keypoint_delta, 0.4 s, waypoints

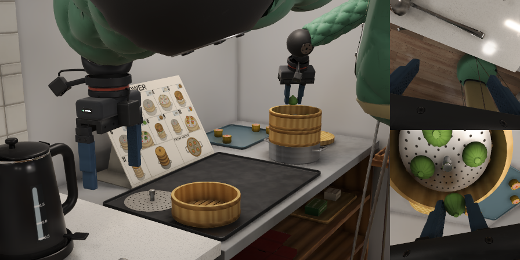R 325 339 1735, -2 94 35, -100 0 -6, 32. L -134 264 795, 0 100 0, 45 0 89, 110. Base. Camera 529, 0 25 97, 100 1 0

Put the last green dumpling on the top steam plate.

R499521500496499500505499500 L499500500 B500500500
